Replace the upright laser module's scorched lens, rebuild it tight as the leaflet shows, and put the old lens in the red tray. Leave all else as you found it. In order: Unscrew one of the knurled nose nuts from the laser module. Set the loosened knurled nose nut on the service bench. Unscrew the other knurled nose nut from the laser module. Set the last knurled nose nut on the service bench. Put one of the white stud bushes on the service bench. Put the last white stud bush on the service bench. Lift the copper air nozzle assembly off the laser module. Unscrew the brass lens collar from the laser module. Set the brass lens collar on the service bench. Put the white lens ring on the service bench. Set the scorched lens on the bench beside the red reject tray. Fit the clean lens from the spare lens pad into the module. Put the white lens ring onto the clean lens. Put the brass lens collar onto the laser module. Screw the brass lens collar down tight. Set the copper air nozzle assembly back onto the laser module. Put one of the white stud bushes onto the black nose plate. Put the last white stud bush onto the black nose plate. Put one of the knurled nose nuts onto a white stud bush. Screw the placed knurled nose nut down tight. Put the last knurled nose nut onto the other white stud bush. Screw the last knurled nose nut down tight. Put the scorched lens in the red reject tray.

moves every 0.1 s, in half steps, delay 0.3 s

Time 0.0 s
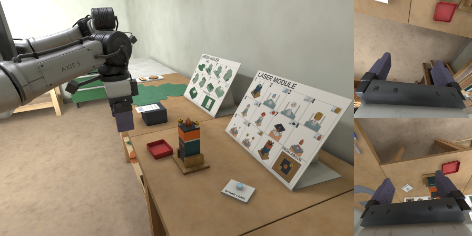C523 R464556386500600500463500593094e412522325 L437540474500600500537500407094e399504546

hold
B500499504
B500495515
B500490530
B499484545
B499480557
B498477566
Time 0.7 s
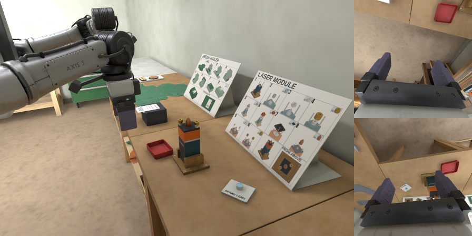C523 R466556389500600500461500592094e414522325 L437540476500600500539500408094e398504546

B497475572
B495474575
B494475574
B493477570
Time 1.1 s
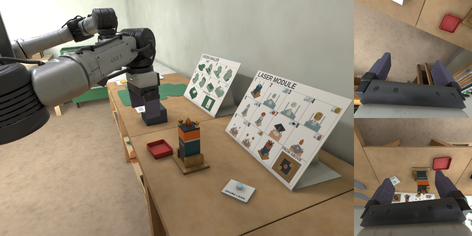C523 R477556403500600500448500585094e436522333 L435540485500600500552500415094e385504549

B493480562
B493484552
B494489539
B496493524
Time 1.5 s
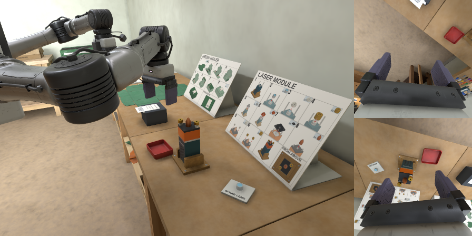C523 R486556425500600500431500572094e461522348 L428540496500600500569500428094e365504548

B499497509
hold
hold
hold
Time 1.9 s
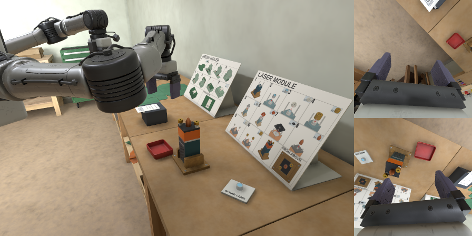C523 R488556439500600500422500563094e473522359 L421540502500600500578500437094e353504545

hold
hold
R514500491500488500460
R530502479500474500460
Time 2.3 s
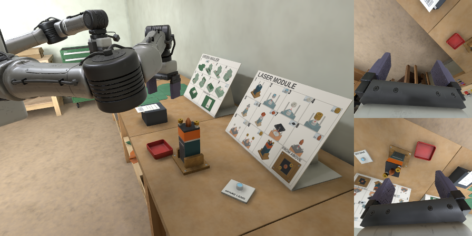C523 R488556438500600500422500563094e473522359 L421540502500600500578500437094e353504545

R550506467500460500460
R567510459500448500500
R576520455500438500460
R578530455500436500460
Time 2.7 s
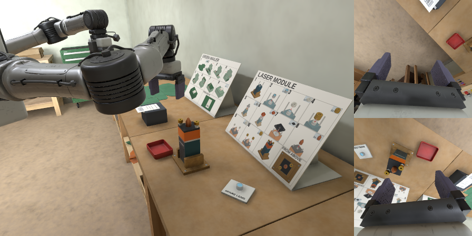C523 R492556436500600500415500552092e472522358 L421540502500600500578500437094e353504545

R571542458500442498460
R560552465500450498461
R536554478500468498500
R518546490500484500500
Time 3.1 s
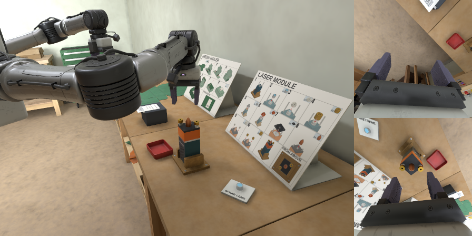C523 R508561426499600500401499512056e471523354 L421540501500600500578500437094e353504545

R506526499
hold
R500500500
hold
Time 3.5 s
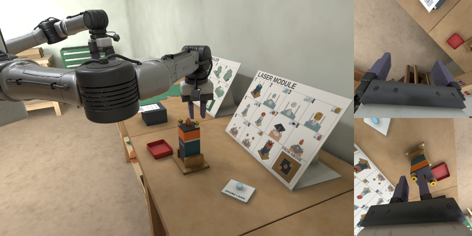C523 R515571422499600500400499491022e470525354 L421540502500600500578500437094e353504545

R500502500
R500510500
R500520500
R498524500
R498524500
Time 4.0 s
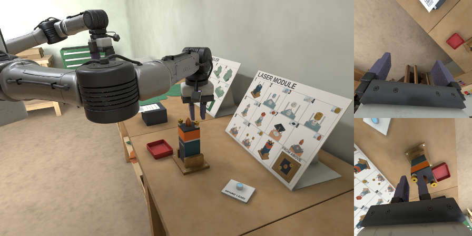C523 R515572422500600500400500491022e470525354 L421540502500600500578500437094e353504545

R500518500
R500514500500500498487
hold
R500502500
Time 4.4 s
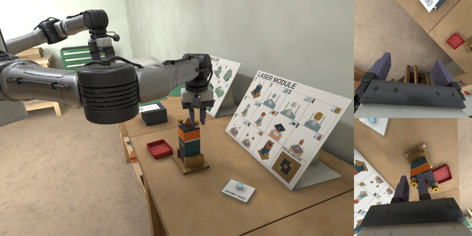C523 R515577422500600500400500491022e470526354 L421540502500600500578500437094e353504545

hold
hold
hold
hold
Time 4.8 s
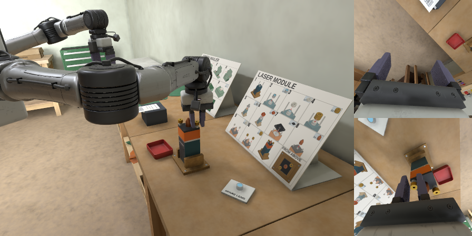C523 R515578422500600500400500491017e470526354 L421540502500600500578500437094e353504545

hold
R507500503500450500500
R513500503500402500500
R514500507500382500500
R512500510500380500500
R509500512500378500500e507494515 Le500500500
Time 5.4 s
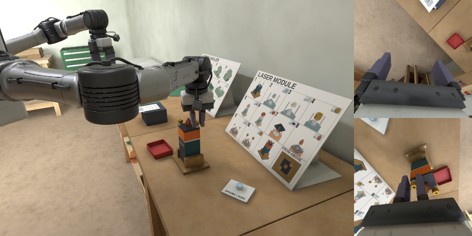C523 R515578422500600500402500479016e470526354 L421540502500600500578500437094e353504545

R507500515500378500500
R503500516500380500500
R501500516500382500500
R499500515500392500500
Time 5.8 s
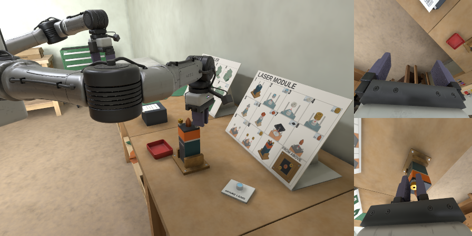C523 R518578424500600500453500412016e472526357 L421540502500600500578500437094e353504545

R496500511502408500510
R497500507502440500506
R498500502500480500500
R503500495500540500500
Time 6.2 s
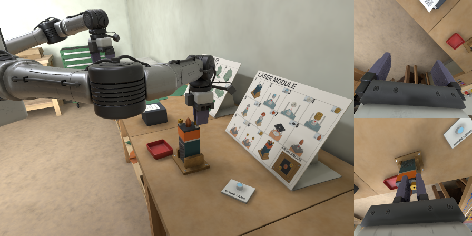C523 R518578427500600500535500406016e473526359 L421540502500600500578500437094e353504545

R504500491500590500500
R503500485500616500500
R501500484500620500500e496494489
R499500484500622500500
